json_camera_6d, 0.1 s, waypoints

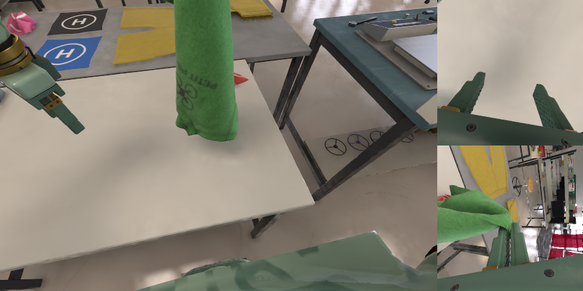R -12 -324 159, -19 -48 85, -9 -86 -50, 4. L -314 -55 385, 1 56 83, -84 -45 31, 70. Base. Head -12 56. Camera 512, 0 -56 -83
{"right": {"position": [-0.012, -0.324, 0.159], "rotation": [-0.977, 0.176, -0.120, -0.092, -0.858, -0.505], "gripper": 0.004}, "left": {"position": [-0.314, -0.055, 0.385], "rotation": [-0.543, 0.700, -0.464, -0.840, -0.448, 0.307], "gripper": 0.070}, "base": [0.000, 0.000, 0.000], "head": [-0.210, 0.976]}

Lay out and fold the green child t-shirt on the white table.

{"right": {"position": [-0.015, -0.333, 0.148], "rotation": [-0.977, 0.179, -0.119, -0.087, -0.836, -0.542], "gripper": 0.006}, "left": {"position": [-0.314, -0.055, 0.384], "rotation": [-0.543, 0.700, -0.464, -0.840, -0.448, 0.307], "gripper": 0.070}, "base": [0.000, 0.000, 0.000], "head": [-0.210, 0.976]}
